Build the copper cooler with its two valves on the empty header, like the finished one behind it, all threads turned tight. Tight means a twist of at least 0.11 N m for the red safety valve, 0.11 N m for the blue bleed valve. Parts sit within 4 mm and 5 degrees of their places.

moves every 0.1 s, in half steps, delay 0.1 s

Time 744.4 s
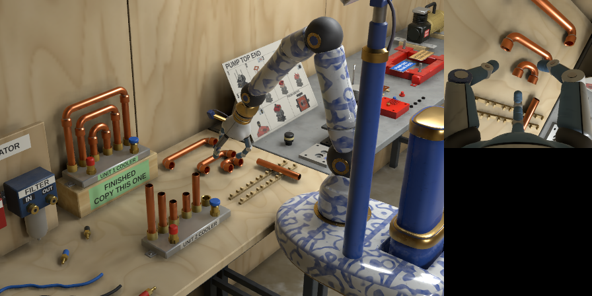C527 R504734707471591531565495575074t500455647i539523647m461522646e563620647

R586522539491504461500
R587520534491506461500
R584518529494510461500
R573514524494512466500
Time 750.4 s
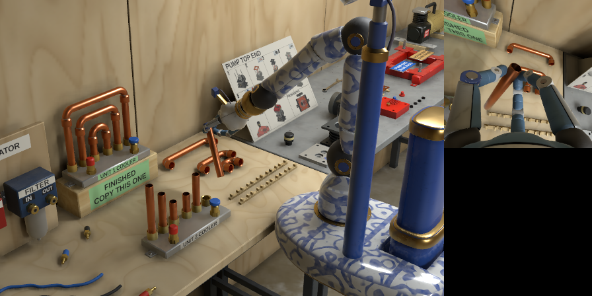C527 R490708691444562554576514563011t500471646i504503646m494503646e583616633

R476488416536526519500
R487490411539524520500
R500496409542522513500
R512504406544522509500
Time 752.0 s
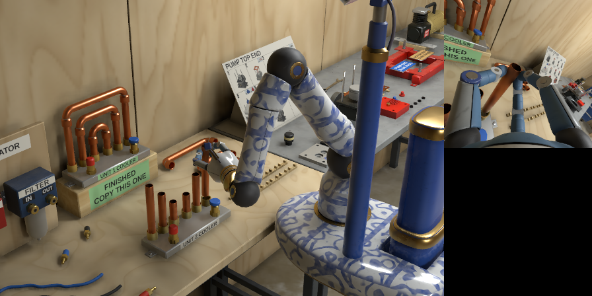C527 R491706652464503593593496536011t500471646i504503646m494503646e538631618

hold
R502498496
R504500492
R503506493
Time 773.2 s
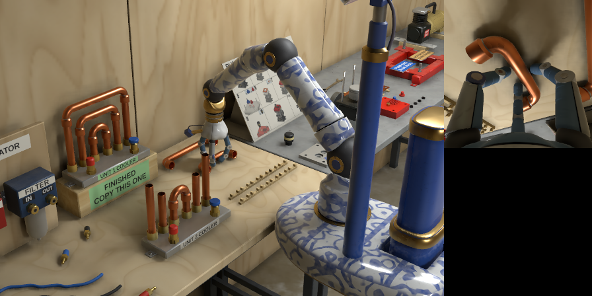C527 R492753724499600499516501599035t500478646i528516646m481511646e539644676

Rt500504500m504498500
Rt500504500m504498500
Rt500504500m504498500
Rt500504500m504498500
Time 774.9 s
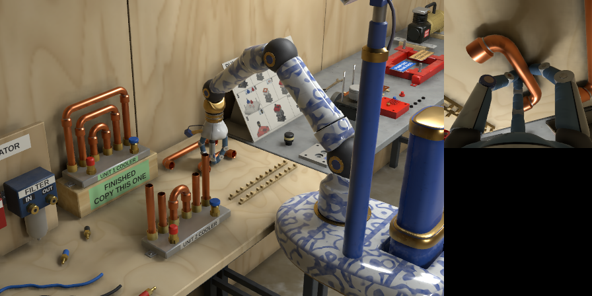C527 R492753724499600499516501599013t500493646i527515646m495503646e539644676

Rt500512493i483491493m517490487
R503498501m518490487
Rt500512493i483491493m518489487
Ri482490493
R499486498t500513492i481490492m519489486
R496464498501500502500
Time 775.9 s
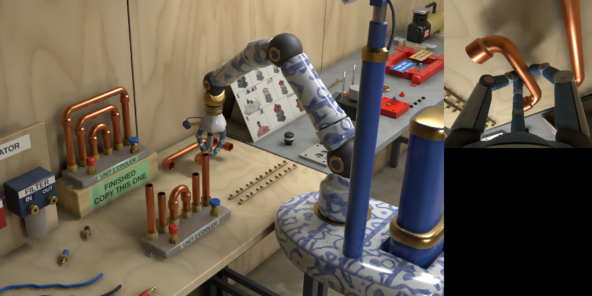C527 R488744721492600503515498599012t500494645i526514646m495503646e542638672

R428470442521500539500
R430470434519504540500
R434472429515508538500i477488489
R438472424511510536500
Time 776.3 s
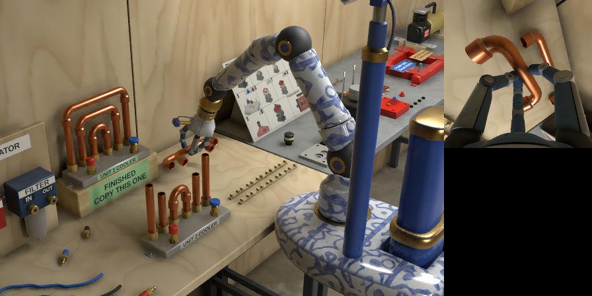C527 R472737710465592518518488598012t500494645i526514646m495503646e547630661

R442472419508508533500
R448472417506506532500
R454468415506502532500
R459466412505498530500
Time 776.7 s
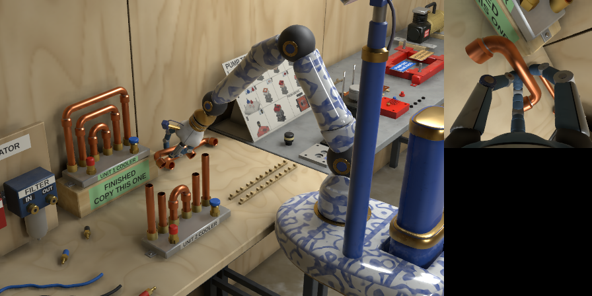C527 R458731692444579527527486595012t500494645i526514646m495503646e547626649

R465462413507496529500
R472460413510494529500
R479458411514492529500
R488456410517492530500
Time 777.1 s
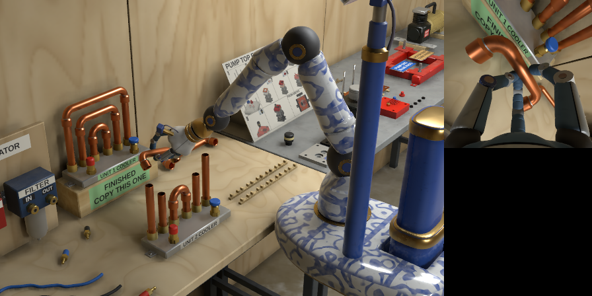C527 R450722673427562530528487595012t500494645i526514646m495503646e549624638

R501454411521496529500
R515454414529500529500
R528460422538506528500
R540470430541512526500e486512442
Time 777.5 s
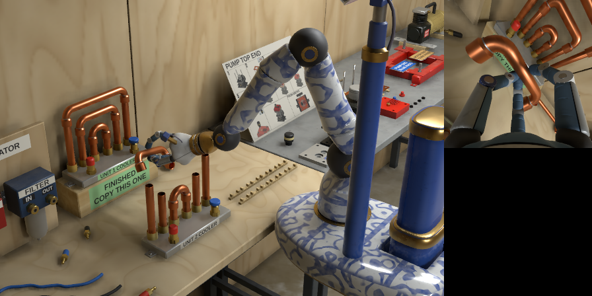C527 R450711653415539536529477593012t500494645i526514646m495503646e552622629

R551484435541518523500
R555498442540524521500
R556512444539526522500
R555524442534524523500
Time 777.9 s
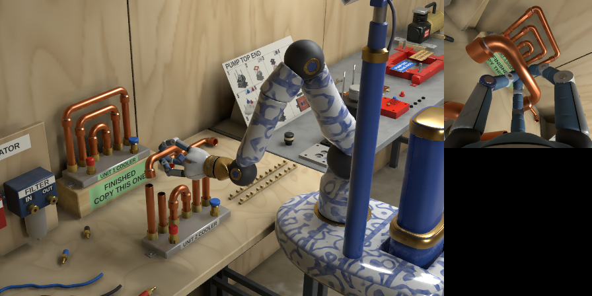C527 R461706640417510554546456578012t500494645i526515646m495503646e546627615

R542522455525518520500
R520512480
hold
hold
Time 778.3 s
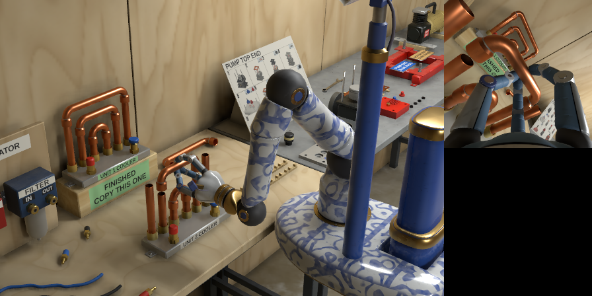C527 R470709631424488564560450562012t500494645i526515646m495503646e536638600

hold
hold
hold
R498500501
hold
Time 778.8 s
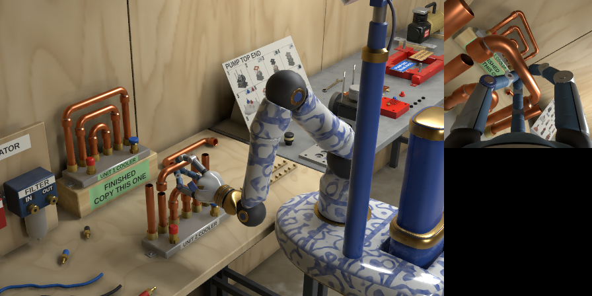C527 R470709631424488564561450562012t500494645i526515646m495503646e536638600

hold
hold
R501504502503498501500
R501510502
R500514500
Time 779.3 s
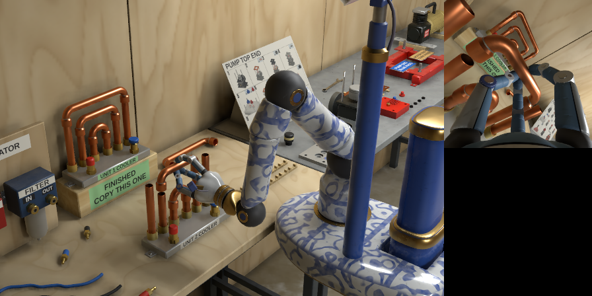C527 R470710631424488564560450562012t500494645i526515646m495503646e536639600

R500514500
R500514500
R500516500
R500518500
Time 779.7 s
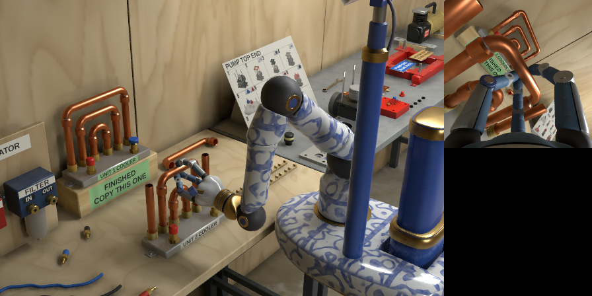C527 R470713631424487564560450562012t500494645i526515646m495503646e533642599

R500516500
R500514500
R500510500
R500506500
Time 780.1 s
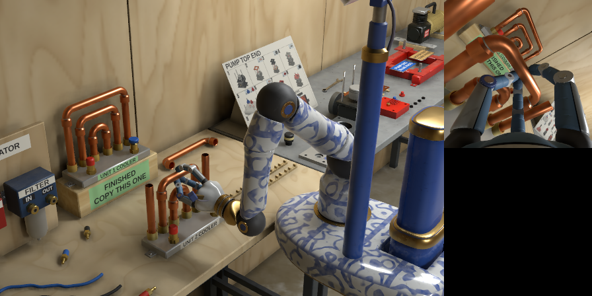C527 R470717631424487564560450562012t500494645i526515646m495503646e531645597

hold
hold
Rt500508496i488493496m512493492
R501498502t500499500i499500500m501500500
R501496502i501500500m499500500
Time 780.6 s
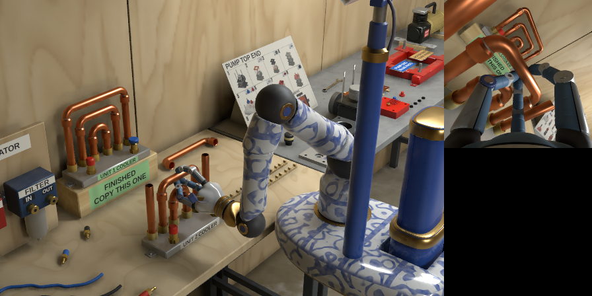C527 R470718631424487564560450562012t500494645i526515646m495503646e530645597

R500496500t500499500i501501500m499501500
R502496499t500499499i501501499m499501499
R503494498t500498499i502501499m498502499
R509494492t500485500i508504500m489508499
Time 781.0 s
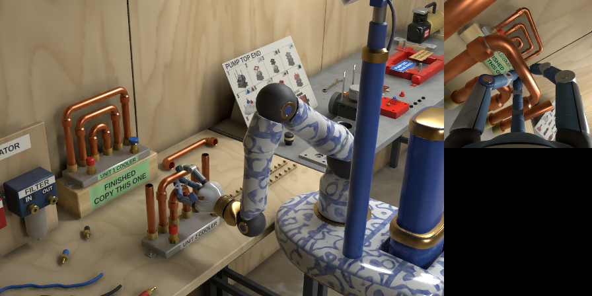C527 R470717631424487563560450562017t500491646i528516646m492504647e531645597

R516496487t500479500i512507501m478514499
R523492480499500498500t500474499i516509501m472518498
R528484474498500497500t500478501i517510501m473517498
R526462478492498488500t500485501i514508500m485509500
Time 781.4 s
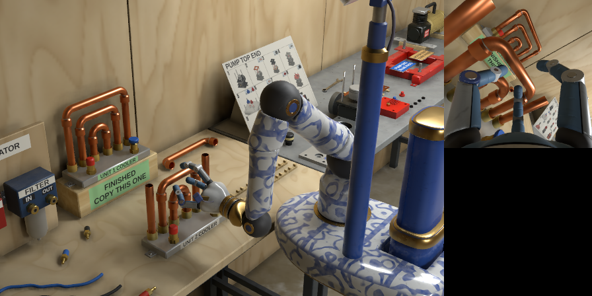C527 R474715627424488563560450563060t500467645i541523647m471517645e533643596

R516440487483496482500i507505500m495502502
R495428511476492482500i501501500
R473428535470486484500i498499500m502498501
R457444562472484490500i497498500
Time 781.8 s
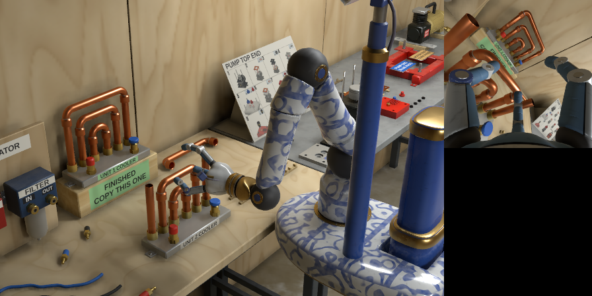C527 R475703627420507560550452572082t500457646i550529647m461523646e549627608

R452466580475486495500i496498500
R453488588478490493500i496498500
R461504597481492489500i496498500
R471516601483496485500i496497500
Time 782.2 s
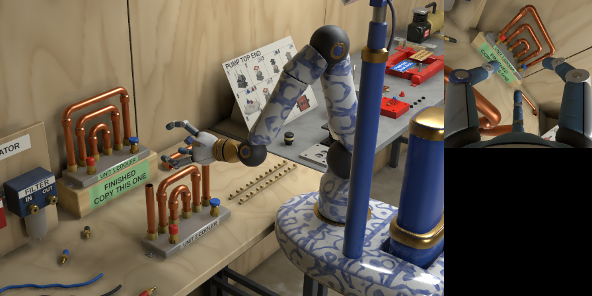C527 R465697644416522550540464584078t500456646i546527647m462522646e564619625

R477526599485498481500i495497500
R484534599486498478500i495497500
R492540601488500474500i495498500
R500542598489502472500i496498500
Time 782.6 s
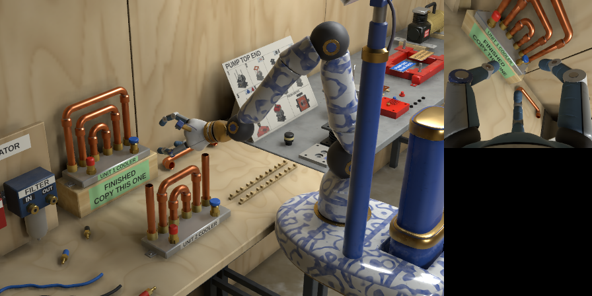C527 R460704666420540545534469589074t500456646i541523647m462522646e565618631

R503542596487502470500
R506546597488502467500
R508546595487502466500
R509544594486500464500
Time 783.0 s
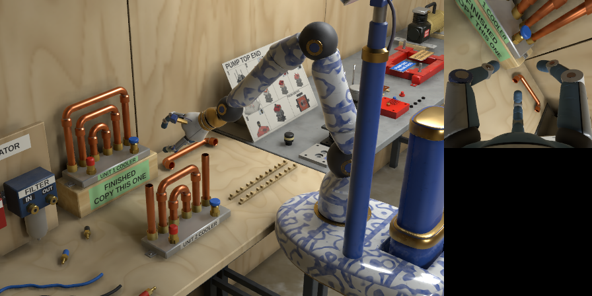C527 R461715687433561541528469591072t500456646i538522647m462522646e558620636

R510544596483500463500
R508544595479500461500
R504544593479498461500
R500544595478498462500
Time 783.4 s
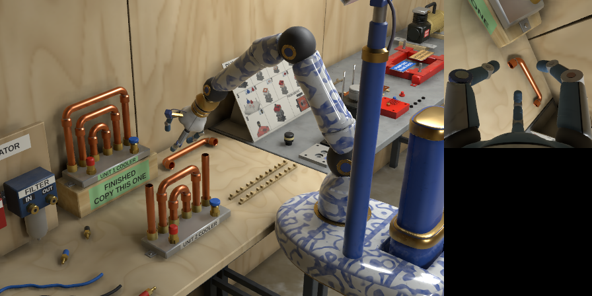C527 R463725708454583531519476595072t500456646i538522647m462522646e546626645

R499544597473502463500e425576583
R502546594473504463500
R511548589474504464500
R517550577477506465500
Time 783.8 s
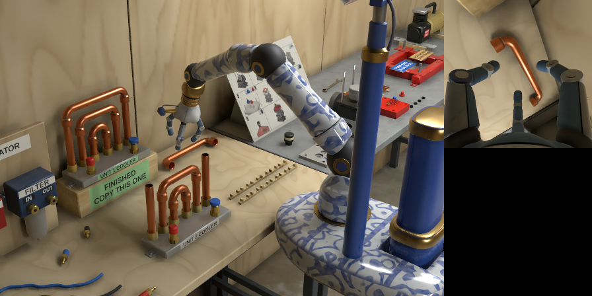C527 R464736729481597512515490598072t500456646i538522647m462522646e530643662

R524548566479508468500
R517530537488506482500
hold
hold
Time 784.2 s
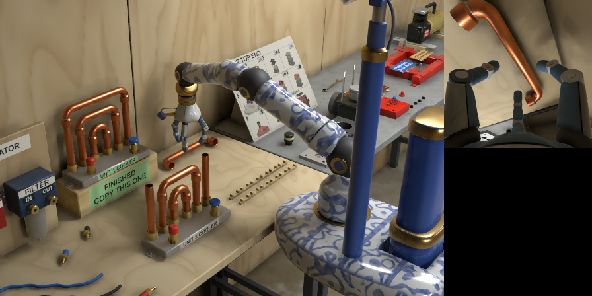C527 R469745740500600500518500598072t500456646i538522647m462522646e522666679

R499498498500500500500
hold
hold
hold
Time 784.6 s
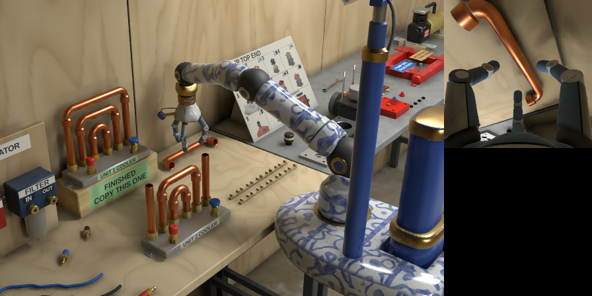C527 R469744739500600500519500598072t500456646i538522647m462522646e522667679

hold
R499498498
hold
hold
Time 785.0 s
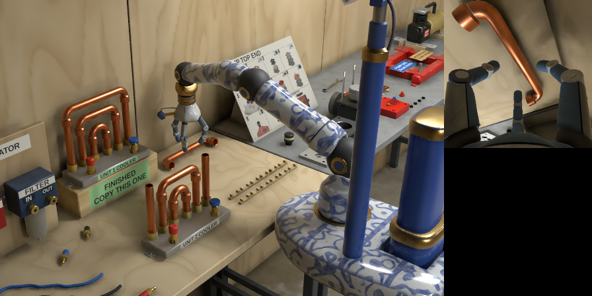C527 R469744739500600500518500598072t500456646i538522647m462522646e522667679

hold
hold
hold
hold
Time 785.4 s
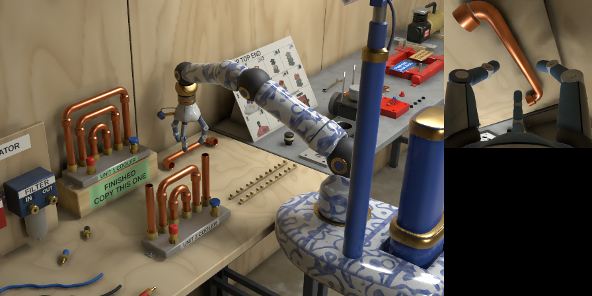C527 R469744739500600500518500598072t500456646i538522647m462522646e522667679

hold
hold
R499518498t500502500i497498500m502499500
R498534497498498501500t500505500i496497500m504498500
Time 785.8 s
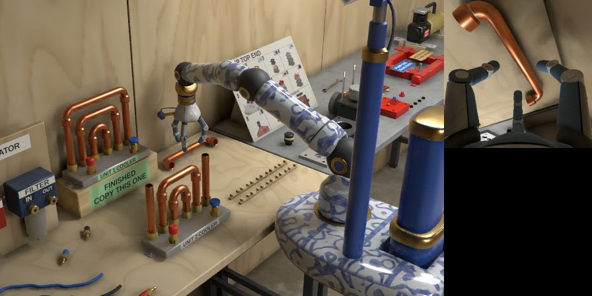C527 R469745739500600500519500598072t500456646i538522647m462522646e522667679

R498538497i495497500m504498500
R502532499t500505500i495497500m504498500
R500518500t500505500i495497500m504498500
R500506500t500505500i495497500m504498500
